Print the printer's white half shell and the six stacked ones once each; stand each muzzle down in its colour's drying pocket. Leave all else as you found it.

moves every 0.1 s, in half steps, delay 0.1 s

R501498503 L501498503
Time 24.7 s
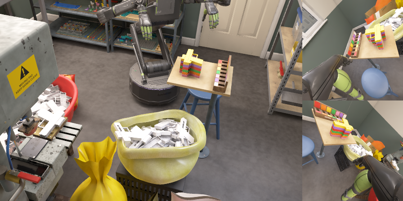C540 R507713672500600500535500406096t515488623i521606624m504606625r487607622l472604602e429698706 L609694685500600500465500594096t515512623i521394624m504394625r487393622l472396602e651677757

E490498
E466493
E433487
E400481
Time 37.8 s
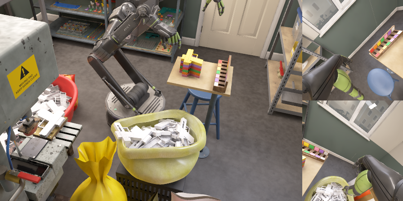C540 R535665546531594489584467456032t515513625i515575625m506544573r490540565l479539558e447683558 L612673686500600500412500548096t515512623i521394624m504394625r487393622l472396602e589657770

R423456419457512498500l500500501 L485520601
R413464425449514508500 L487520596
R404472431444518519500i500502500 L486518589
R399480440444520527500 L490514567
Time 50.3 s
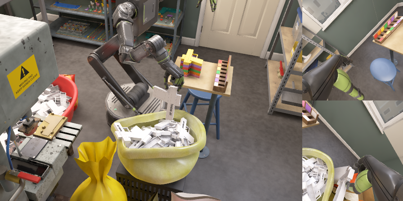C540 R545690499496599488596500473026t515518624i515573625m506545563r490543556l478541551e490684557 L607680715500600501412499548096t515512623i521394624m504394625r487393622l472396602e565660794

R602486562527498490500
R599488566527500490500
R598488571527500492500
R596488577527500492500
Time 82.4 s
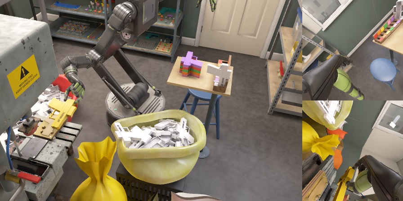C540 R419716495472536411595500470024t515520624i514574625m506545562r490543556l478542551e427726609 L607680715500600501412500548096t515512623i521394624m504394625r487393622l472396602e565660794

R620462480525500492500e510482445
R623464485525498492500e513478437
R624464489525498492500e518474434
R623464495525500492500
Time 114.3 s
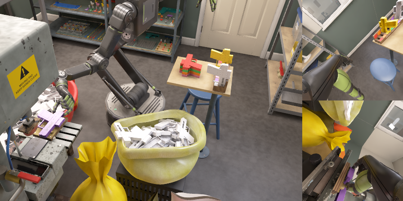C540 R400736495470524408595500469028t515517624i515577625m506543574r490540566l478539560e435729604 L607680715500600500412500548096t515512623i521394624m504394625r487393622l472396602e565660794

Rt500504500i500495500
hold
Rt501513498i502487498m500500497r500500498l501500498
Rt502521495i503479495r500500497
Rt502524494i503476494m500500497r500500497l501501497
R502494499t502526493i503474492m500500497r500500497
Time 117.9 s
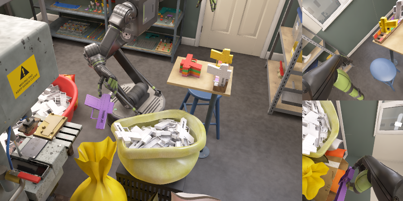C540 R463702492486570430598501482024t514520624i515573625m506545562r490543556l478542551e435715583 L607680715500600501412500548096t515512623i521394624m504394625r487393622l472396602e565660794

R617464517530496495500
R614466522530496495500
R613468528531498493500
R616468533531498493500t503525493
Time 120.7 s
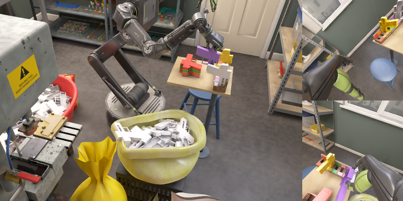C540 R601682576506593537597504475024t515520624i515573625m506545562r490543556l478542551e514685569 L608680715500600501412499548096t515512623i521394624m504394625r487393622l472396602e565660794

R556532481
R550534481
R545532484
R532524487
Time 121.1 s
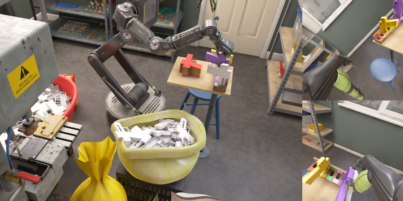C540 R614690573506593537597504475024t515520624i515573625m506545562r490543556l478542551e522681574 L608680715500600500412499548096t515512623i521394624m504394625r487393622l472396602e565660794

R521516491
hold
hold
R497498497
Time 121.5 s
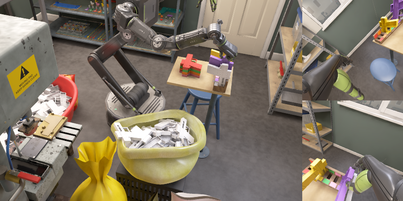C540 R618693571506593537597504475024t515520624i515573625m506545562r490543556l478542551e525679577 L608680715500600500412499548096t515512623i521394624m504394625r487393622l472396602e565660794

hold
R498498500
hold
hold
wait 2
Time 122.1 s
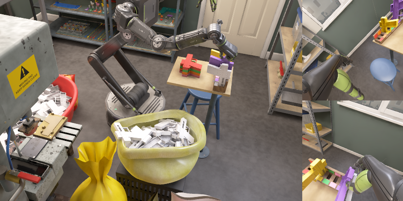C540 R618693571506593537597503475024t515520624i515573625m506545562r490543556l478542551e525679577 L608680715500600500412499548096t515512623i521394624m504394625r487393622l472396602e565660794

hold
hold
R494496499
R492496498
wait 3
R498500500
R500504500500504498500
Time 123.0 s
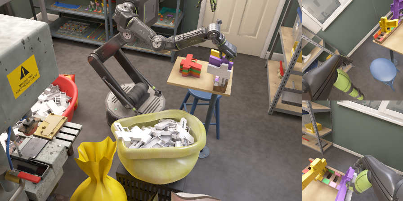C540 R618693571507593537597503475024t515520624i515573625m506545562r490543556l478542551e525680577 L608680715500600500412499548096t515512623i521394624m504394625r487393622l472396602e565660794

R502506500500506498500
R502506499t503525494
R502502499
R501502496
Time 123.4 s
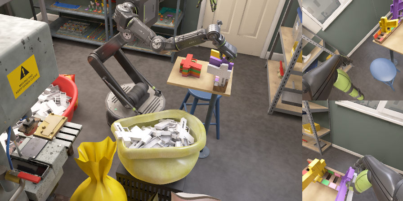C540 R619694571508593537596503472024t515520624i515573625m506545562r490543556l478542551e524681577 L608680715500600500412499548096t515512623i521394624m504394625r487393622l472396602e565660794

R497500495
R495500495
R495500495
R495502495
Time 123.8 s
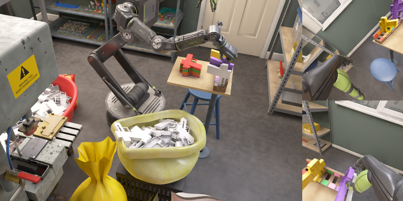C540 R619695570508593537596503472025t515520624i515573625m506545562r490543556l478542551e525681577 L608680715500600500412499548096t515512623i521394624m504394625r487393622l472396602e565660794

R495502495
R495500495
R495500495
R495502495
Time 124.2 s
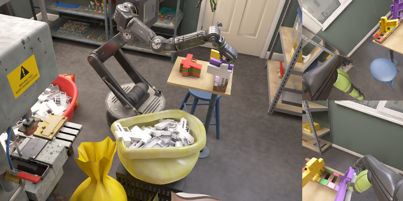C540 R619696569508593537596503472025t515520624i515573625m506545562r490543556l478542551e524681577 L608680715500600500412499548096t515512623i521394624m504394625r487393622l472396602e565660794

R497502497
R498504501
R499504506
R500502508498500500500
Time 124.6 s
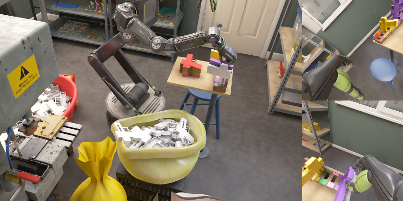C540 R618697569508593537596503472025t515520624i515573625m506545562r490543556l478542551e524682576 L608680715500600500412499548096t515512623i521394624m504394625r487393622l472396602e565660794

R501500511496500501500
R501500513493500502500
R501498513493500502500
R500500510494500501500
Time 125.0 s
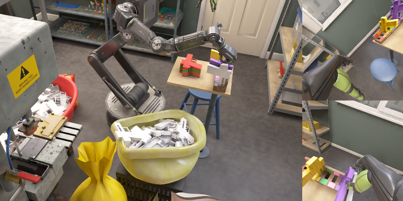C540 R619698571507594534596503472025t515520624i515573625m506545562r490543556l478542551e524682577 L608680715500600500412499548096t515512623i521394624m504394625r487393622l472396602e565660794

R498502508494500501500
R498504508494500501500
R498504510494500501500
R498506510494500501500
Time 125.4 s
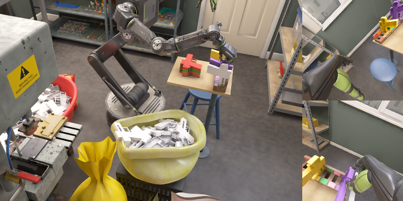C540 R619699573507595529596502472025t515520624i515573625m506545562r490543556l478542551e524683578 L608680715500600500412499548096t515512623i521394624m504394625r487393622l472396602e565660794

R498506508496500501500
R499508506
R497508505496500499500
R497508505
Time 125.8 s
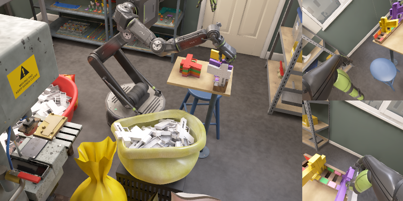C540 R620701575506596526596501472025t515520624i515573625m506545562r490543556l478542551e524686578 L608680715500600500412499548096t515512623i521394624m504394625r487393622l472396602e565660794

R496504501498500500500
hold
hold
hold
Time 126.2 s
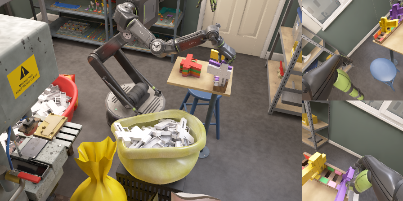C540 R619702575507597524596501472025t515519624i515573625m506545562r490543556l478542551e524686578 L608680715500600500412499548096t515512623i521394624m504394625r487393622l472396602e565660794

Rt501516497i502485497
Rt500503500i500497500
Rt500498500i500502500
Rt500497500i500504500
R498498501t500493500i500507500m500499502r500499501l500499501
Rt500493500i500508500m500499505r500500503
Rt500496500i500504500m500500506r500499504l501498505
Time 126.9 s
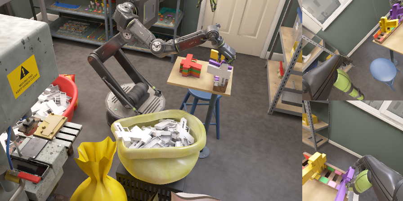C540 R619702576506597524596501472031t515515625i515578626m506545563r490543556l478541551e524686578 L608680715500600500412499548096t515512623i521394624m504394625r487393622l472396602e565660794

Rm500500506l501499504
R496494499m500500506r500497504l501498504
R496484499m500499505r500498504l500500504
R492468500500496500500
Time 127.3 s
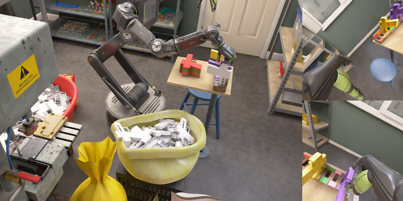C540 R619702576506597524596501472037t515511625i515582626m506544571r490541561l479539556e524686578 L608680715500600500412499548096t515512623i521394624m504394625r487393622l472396602e565660794

R480450507502488500500r500500502l501500502
R465442516504474501500r500500502l501500501
R450442527506458499500
R438450534507444498500
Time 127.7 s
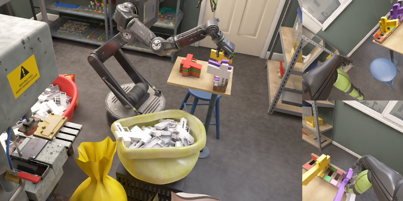C540 R615693578504597526598501481037t515511625i515582626m506544574r490540565l479539559e524682577 L608680715500600500412499548096t515512623i521394624m504394625r487393622l472396602e565660794

R430466534506438491500
R425482535504436484500
R425502535501438478500
R428518534498440473500
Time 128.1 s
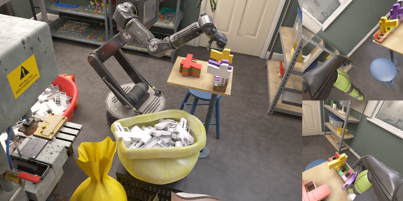C540 R601685585498596529597495525037t515511625i515582626m506544574r490540566l479539559e519684573 L608680715500600500412499548096t515512623i521394624m504394625r487393622l472396602e565660794

R431538530495444470500
R435554531488448464500
R440568533482454463500
R448574535474460463500
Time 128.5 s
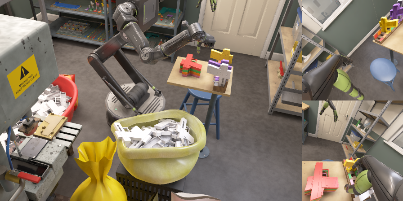C540 R587692592509596525574477562037t515511625i515582626m506544574r490540566l479539559e509698572 L608680715500600500412499548096t515512623i521394624m504394625r487393622l472396602e565660794

R460576537463468464500
R475566541454478468500
R491552545448488475500
R502536542451496482500
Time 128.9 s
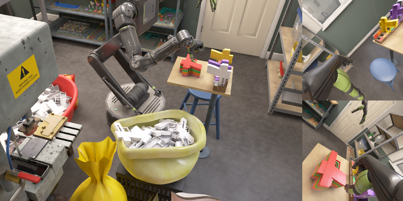C540 R579709600534594499549483585037t515511625i515582626m506544574r490540566l479539559e494712574 L607680715500600500412499548096t515512623i521394624m504394625r487393622l472396602e565660794

R505522530464500489500
R504512517479502493500
hold
R498500500498500500500
